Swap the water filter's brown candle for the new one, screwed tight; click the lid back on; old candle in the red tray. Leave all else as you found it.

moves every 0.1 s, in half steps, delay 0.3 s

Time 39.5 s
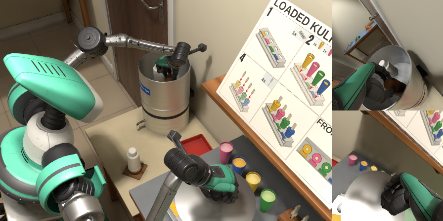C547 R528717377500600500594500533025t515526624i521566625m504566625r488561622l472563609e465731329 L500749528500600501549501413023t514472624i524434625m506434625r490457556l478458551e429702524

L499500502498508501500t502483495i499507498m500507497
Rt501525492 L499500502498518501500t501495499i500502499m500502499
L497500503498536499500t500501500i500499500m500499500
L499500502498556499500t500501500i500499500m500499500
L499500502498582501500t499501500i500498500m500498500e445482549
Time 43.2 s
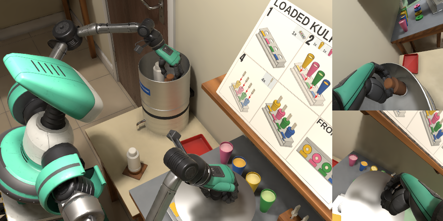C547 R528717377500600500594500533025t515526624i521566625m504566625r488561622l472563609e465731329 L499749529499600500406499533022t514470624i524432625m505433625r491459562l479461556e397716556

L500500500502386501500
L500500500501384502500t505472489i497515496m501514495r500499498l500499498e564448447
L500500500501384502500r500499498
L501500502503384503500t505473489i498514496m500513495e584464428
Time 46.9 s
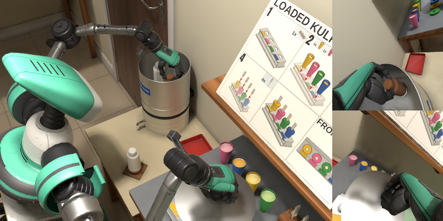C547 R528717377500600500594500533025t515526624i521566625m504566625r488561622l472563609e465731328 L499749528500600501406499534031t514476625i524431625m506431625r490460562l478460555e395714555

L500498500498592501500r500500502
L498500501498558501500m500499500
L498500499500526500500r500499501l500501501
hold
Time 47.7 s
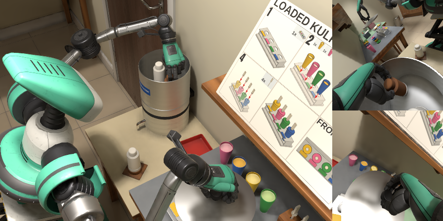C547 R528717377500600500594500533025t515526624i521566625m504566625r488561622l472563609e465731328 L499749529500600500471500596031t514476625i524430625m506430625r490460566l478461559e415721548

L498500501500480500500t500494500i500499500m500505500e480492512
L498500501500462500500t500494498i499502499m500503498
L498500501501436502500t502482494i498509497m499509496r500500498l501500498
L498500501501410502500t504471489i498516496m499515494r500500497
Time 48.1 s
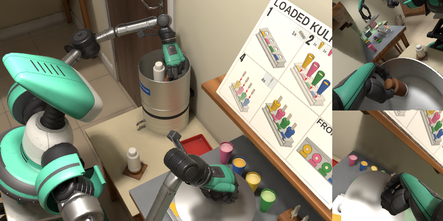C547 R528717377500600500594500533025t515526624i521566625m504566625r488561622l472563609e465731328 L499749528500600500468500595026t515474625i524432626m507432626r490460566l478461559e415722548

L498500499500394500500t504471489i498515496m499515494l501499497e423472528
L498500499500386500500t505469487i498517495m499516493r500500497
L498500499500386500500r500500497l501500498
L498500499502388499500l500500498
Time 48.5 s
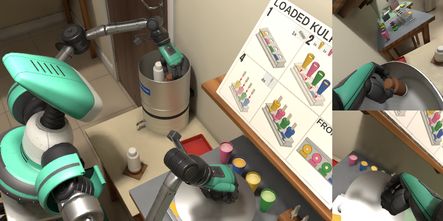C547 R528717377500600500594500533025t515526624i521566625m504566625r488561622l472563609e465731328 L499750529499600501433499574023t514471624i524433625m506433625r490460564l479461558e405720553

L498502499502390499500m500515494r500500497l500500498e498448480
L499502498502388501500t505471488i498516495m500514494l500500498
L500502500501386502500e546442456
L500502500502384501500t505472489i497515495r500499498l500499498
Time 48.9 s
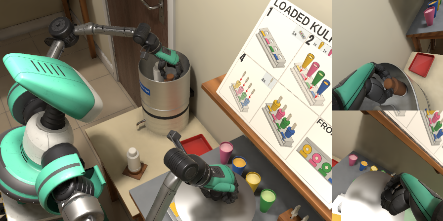C547 R528717377500600500594500533025t515526624i521566625m504566625r488561622l472563609e465731328 L499749528500600500400500496022t514471624i524433625m505434625r490460561l479460555e394712555

L500500500503384503500e575454435
L501500502503384503500t505473490m500513495r500499498l500499498
L501500502503384503500e589482425
L501500502502384501500t505472489r500499499l500499499
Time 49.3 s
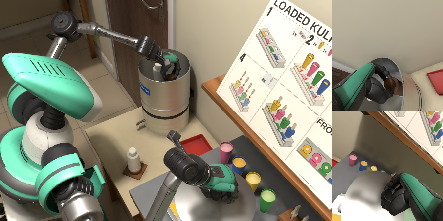C547 R528717377501600500594499533025t515526624i521566625m504566625r488561622l472563609e465731328 L499749528501600499432500426022t514471624i524433625m506434625r490459558l479460553e401701547

L501500502501388502500e583508426
L501500502501400502500
L501498502501422502500i498514496r499499499
L500498500501456502500
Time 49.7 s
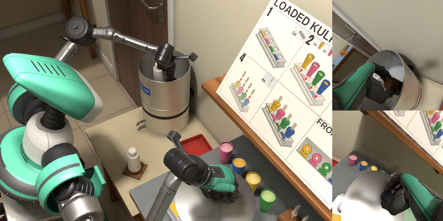C547 R528717377500600500594500533025t515526624i521566625m504566625r488561622l472563609e465731328 L499749528500600500506499400023t514472624i523434625m506434625r490458556l478458551e418697533

hold
hold
hold
L499500502500508500500t505476492i498511497m500510496
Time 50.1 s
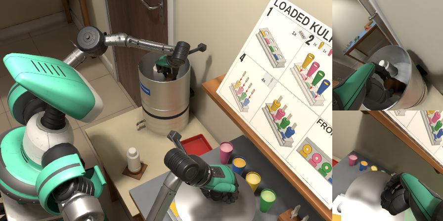C547 R528717377500600500594500533025t515526624i521566625m504566625r488561622l472563609e465731328 L500749528500600500549500413023t513472624i524434625m506434625r490457556l478458551e429701524

L499500502500516500500t502490498i499505499m500504499
L499500502500534500500t500501500i500499500m500499500
L501500502500554500500e466482528
L499500502498580501500t499501500i500498500m500498500
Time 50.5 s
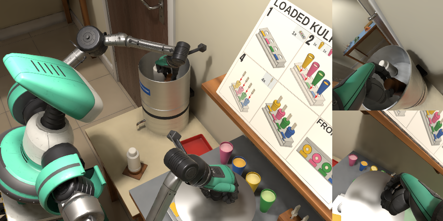C547 R528717377500600500594500533025t515526624i521566625m504566625r488561622l472563609e465731329 L500749528500600500546500411023t514472624i523433625m506434625r490457556l478458551e429701524

L498500501498600501500t499501500i500498500m500498500e428482560
L498500501498612499500m500498500
L498500499499614498500t499500499i500501500m500499500e414508572
L498500501499614498500i500501500
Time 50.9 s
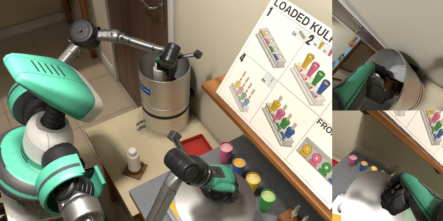C547 R528717377500600500594500533025t515526624i521566625m504566625r488561622l472563609e465731328 L500749528499600500505500400028t514475624i523432625m506432625r490457556l478458551e422698530

L498500499498614499500e422534564
L498500501498614499500
L500498500498614499500t500501500r500500501
L500498500498614499500e463552538
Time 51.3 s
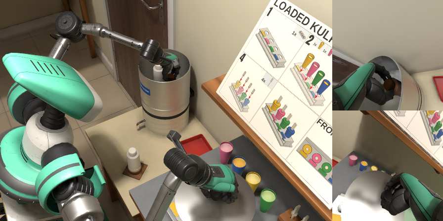C547 R528717377500600500594500533025t515526624i521566625m504566625r488561622l472563609e465731328 L500749528499600500433499426029t514476624i523432625m506431625r490457556l478458551e406699543

L500498500497614497500
L499496502497614497500t501501501i500499500r500500503l500500503
L499498504498614499500t501500501r500501504l501502505
L501498504498614499500l501503504e556540492
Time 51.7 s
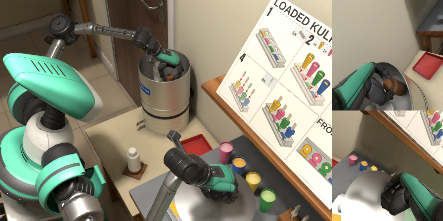C547 R528717377500600500594500533025t515526624i521566625m504566625r488561622l472563609e465731328 L499750528498600501401498486030t513476624i523432625m506431625r490458556l478458551e396709553

L501498502496614499500r500503504l501502504
L500498500496604499500t501500500r500502503l501501503e582516466
L500498500498588499500r500501503l500500502
L499498498498556501500l500500502
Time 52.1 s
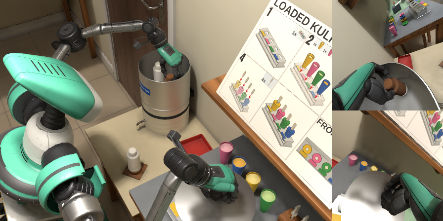C547 R528717377500600500594500533025t515526624i521566625m504566625r488561622l472563609e465731328 L499749529500600501427499568031t514476625i524430625m506431625r490459561l479460555e401718555

Lm501499500r500499501l500500501
Lr500499501
hold
hold
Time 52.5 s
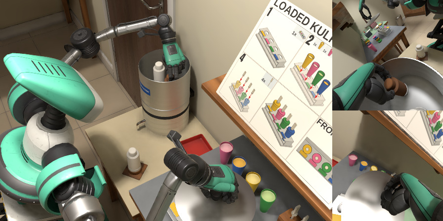C547 R528717377500600500594500533025t515526624i521566625m504566625r488561622l472563609e465731329 L500749528500600499470501595031t515476625i524430625m506431625r490460564l478461558e415721548

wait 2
L499500498m499499501
hold
L499500498502500499500
hold
Lm500499500
L500500500
L500500500500498500500t500494500i500504500m500506500r500500501l500500501
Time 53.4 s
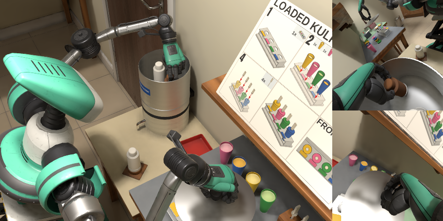C547 R528717377500600500594500533025t515526624i521566625m504566625r488561622l472563609e465731329 L499749528500600499470500595031t515476625i524430625m506430626r490459565l478461559e415721548

L500500500500494500500
L500500500500478500500i500505500m500506499
L498500501500458500500t501493498i500502499
L496500501500432500500t502480494i499508498m500509496r500500498l501500498e436488533
L496500501501408502500t504468488i498513496m499514493r500500497
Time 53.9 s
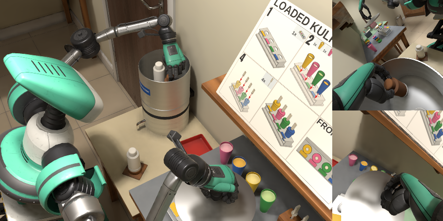C547 R528717377500600500595500533025t515526624i521566625m504566625r488561622l472563609e465731329 L500749528500600500467500594026t515474625i524433625m506434626r490460565l478461559e415721548

L498500499500392500500t505466486i498516495m499516492l501499497
L497500497502386499500i497517494m499517492r500500497e433462513
L499500496502388499500r500500497l501500498
L499502498500388500500t506467487l500500498
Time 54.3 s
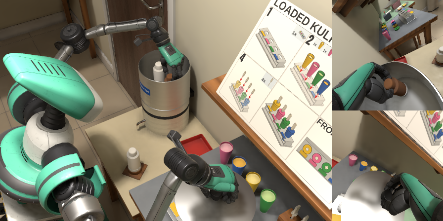C547 R528717377500600500594500533025t515526624i521566625m504566625r488561622l472563609e465731328 L499750528499600500425499566023t514472624i524434625m506435625r490460563l479461558e404719554

L499502498500388500500t507467487r500500497l500500498e502446477
L499502498502386499500
L499500498502388501500t507467486i498516495r500499497l500499498
L500498500502398501500
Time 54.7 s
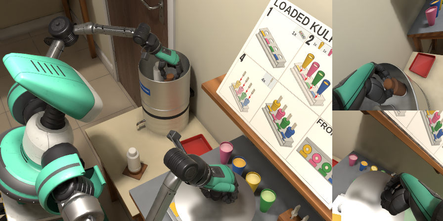C547 R528717377500600500594500533025t515526624i521566625m504566625r488561622l472563609e465731328 L499749528500600499400500494022t513472624i523434625m505435625r490460560l479460555e394711555

L500496500502420501500e554480464
L500490500502454501500r500499498l500499498
L500488500
hold
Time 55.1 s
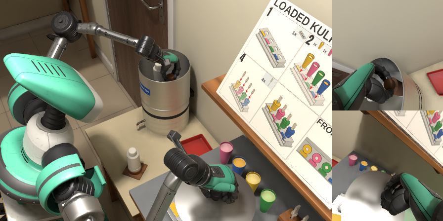C547 R528717377500600500594500533025t515526624i521566625m504566625r488561622l472563609e465731329 L499749528500600499430500429022t514472624i523434625m505435625r490459558l478459553e401701547

L500488500
hold
hold
L498498499
hold
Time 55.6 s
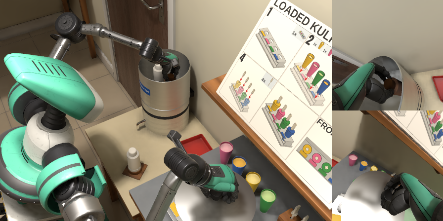C547 R528717377500600500594500533025t515526624i521566625m504566625r488561622l472563609e465731329 L499749528499600500439500421022t514472624i523434625m505435625r490458556l478458551e405700544

hold
hold
hold
hold
hold
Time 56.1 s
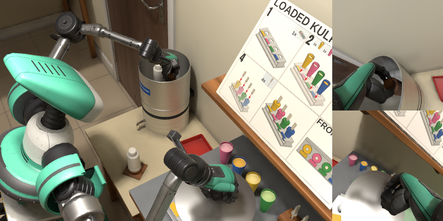C547 R528717377500600500594500533025t515526624i521566625m504566625r488561622l472563609e465731329 L499749528500600500439500421022t514472624i523433625m505435625r490458556l478458551e405700545

hold
L500494500500506500500t505473490i498514496m500513495r500499500
L500490500500516500500t502489498i499506499m500505499
L500490500500534500500t500501500i500499500m500499500r500501500
L500492500499554498500t499501500i500499500r500501500
L499494498498582499500t499501499i500498499m500498499e456530535
L498500499498602501500t499501500i500498500m500498500
